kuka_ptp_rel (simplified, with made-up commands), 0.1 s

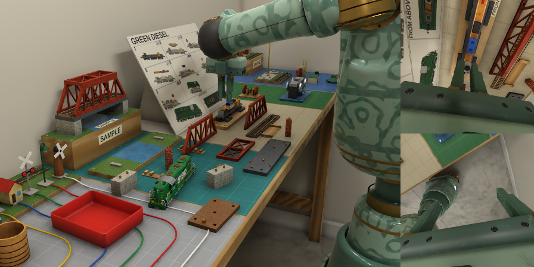R joints 22 128 -17 128 147 -85 46, 296 -416 292, 0 0 -100, 0 -100 0, 110. L joints 76 8 -79 71 105 -110 23, 514 11 79, 1 -1 -100, -96 -26 0, 12. Torso joints 369. Base. Camera -243 1010 421, 61 -71 -34, -76 -65 0

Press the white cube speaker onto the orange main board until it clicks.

L: PTP_REL {A1 -0.02, A2 0.14, A3 -0.01, A4 0.15, A5 0.01, A6 0.00, A7 0.01}
L: GRIP(0.3)
